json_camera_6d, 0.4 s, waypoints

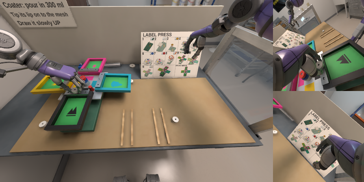R 281 -194 474, 0 65 76, -29 -73 62, 39, tips 15 20 124, 24 73 125, 6 74 125, -10 40 66. L -280 -6 413, 0 65 76, -99 10 -9, 22, tips 15 -28 124, 24 -66 126, 6 -65 125, -10 -41 63. Base. Head -3 50. Camera 465, 0 -65 -76
{"right": {"position": [0.281, -0.194, 0.474], "rotation": [-0.956, 0.224, -0.191, -0.295, -0.729, 0.618], "gripper": 0.039, "thumb": [0.015, 0.020, 0.124], "index": [0.024, 0.073, 0.125], "middle": [0.006, 0.074, 0.125], "ring": [-0.010, 0.040, 0.066]}, "left": {"position": [-0.280, -0.006, 0.413], "rotation": [0.137, 0.754, -0.643, -0.991, 0.103, -0.091], "gripper": 0.022, "thumb": [0.015, -0.028, 0.124], "index": [0.024, -0.066, 0.126], "middle": [0.006, -0.065, 0.125], "ring": [-0.010, -0.041, 0.063]}, "base": [0.000, 0.000, 0.000], "head": [-0.044, 0.868]}

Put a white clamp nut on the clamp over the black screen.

{"right": {"position": [0.281, -0.193, 0.474], "rotation": [-0.956, 0.224, -0.192, -0.295, -0.729, 0.618], "gripper": 0.039, "thumb": [0.015, 0.019, 0.124], "index": [0.024, 0.073, 0.125], "middle": [0.006, 0.073, 0.125], "ring": [-0.010, 0.040, 0.065]}, "left": {"position": [-0.280, -0.006, 0.413], "rotation": [-0.746, 0.508, -0.431, -0.666, -0.570, 0.481], "gripper": 0.007, "thumb": [0.016, -0.041, 0.121], "index": [0.022, -0.056, 0.123], "middle": [0.006, -0.058, 0.123], "ring": [-0.010, -0.041, 0.058]}, "base": [0.000, 0.000, 0.000], "head": [-0.061, 0.866]}
